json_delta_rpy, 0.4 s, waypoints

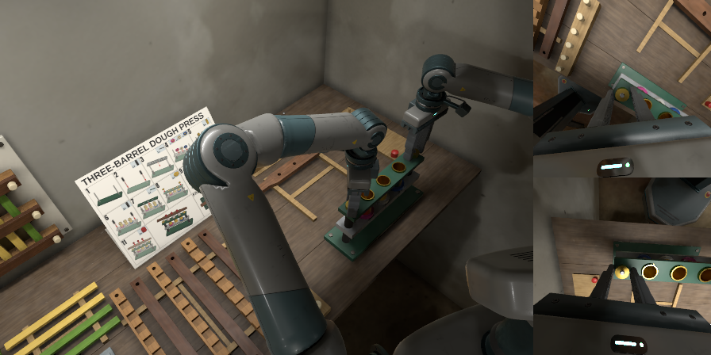R 626 -235 181, 0 1 -100, -36 93 1, 39. L 508 9 181, 0 0 -100, 92 -39 0, 39. Base. Camera -39 345 997, 65 -14 -75, -28 -96 -6

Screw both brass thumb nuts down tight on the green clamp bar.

{"right": {"position": {"x": 0.0, "y": 0.0, "z": -2.0}, "rotation": {"roll": -0.1, "pitch": 0.0, "yaw": -0.1}, "grip": 0.01}, "left": {"position": {"x": -0.4, "y": 0.3, "z": -0.5}, "rotation": {"roll": 0.0, "pitch": 0.0, "yaw": -0.1}, "grip": 0.01}, "base": {"forward": -0.1, "left": 0.1, "turn_left": 0.0}}
